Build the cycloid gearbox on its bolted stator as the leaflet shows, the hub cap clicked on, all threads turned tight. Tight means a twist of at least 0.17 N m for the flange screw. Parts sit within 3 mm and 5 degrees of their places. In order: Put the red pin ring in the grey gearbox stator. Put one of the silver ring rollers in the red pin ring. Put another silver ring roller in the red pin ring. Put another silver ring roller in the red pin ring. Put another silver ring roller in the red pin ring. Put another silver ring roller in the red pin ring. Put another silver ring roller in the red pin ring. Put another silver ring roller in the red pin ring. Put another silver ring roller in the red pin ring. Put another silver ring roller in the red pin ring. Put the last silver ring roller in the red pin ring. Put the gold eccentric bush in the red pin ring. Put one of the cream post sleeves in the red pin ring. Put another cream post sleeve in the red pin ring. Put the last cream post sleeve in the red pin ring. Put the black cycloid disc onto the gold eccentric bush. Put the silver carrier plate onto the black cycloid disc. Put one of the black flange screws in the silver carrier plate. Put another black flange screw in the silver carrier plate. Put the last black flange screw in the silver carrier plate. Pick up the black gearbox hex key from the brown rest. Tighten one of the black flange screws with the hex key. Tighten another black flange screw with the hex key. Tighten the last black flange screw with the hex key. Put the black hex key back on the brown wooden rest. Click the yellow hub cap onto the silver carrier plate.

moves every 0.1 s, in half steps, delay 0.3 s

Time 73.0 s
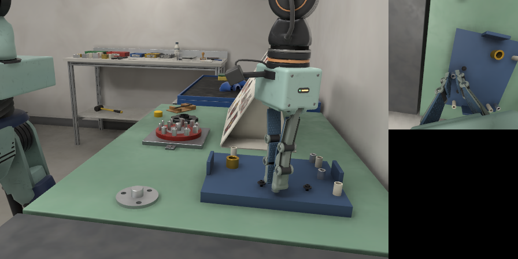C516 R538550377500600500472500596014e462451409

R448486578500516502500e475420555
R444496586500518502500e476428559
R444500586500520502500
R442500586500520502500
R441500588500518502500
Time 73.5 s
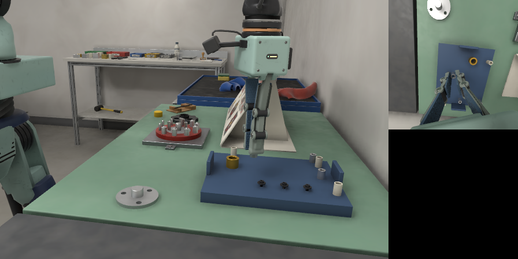C516 R530542390501600500480500598014e456432418

R441498591500518502500
R443500588500518502500
R443500588500518502500
R443500588500518502500
R443498588500518502500
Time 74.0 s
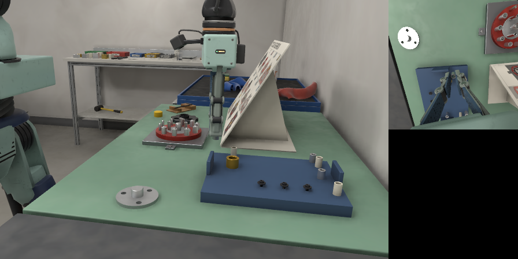C516 R514542414501600500498500600014e448416433

R443500586502518500500
R443500586502518500500
R443500588500518502500
R443500588500518502500
R444502584500518502500
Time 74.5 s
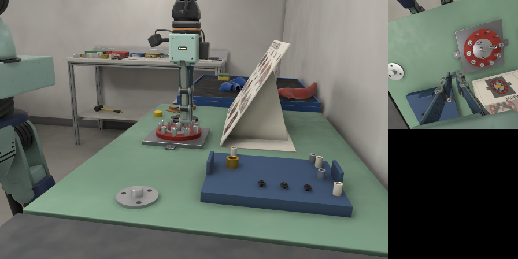C516 R496542441501600500518500598014e439407446

R449506576502516500500
R458514563502514502500
R476520539500508502500
R492524517
R498518504
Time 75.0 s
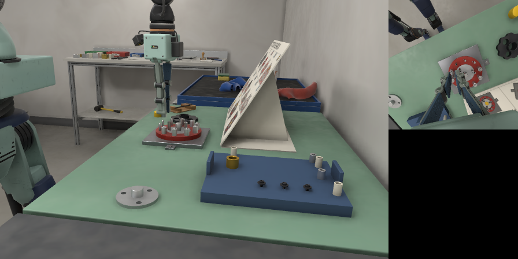C516 R482542462501600500532500595014e429402458

R500508500502502500500
R500504500
hold
hold
hold
